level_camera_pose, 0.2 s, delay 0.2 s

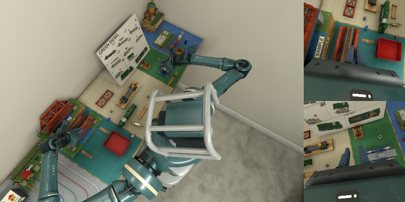R 159 909 701, -56 76 34, 52 0 85, 27. L -293 936 240, 30 78 55, 87 2 -50, 6. Base. Camera 1057, 10 90 42, 99 -11 0
R540727425444576534552500585027 L427734310530578555587502450006 B500500500

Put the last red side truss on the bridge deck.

L427736310530578555587501450000
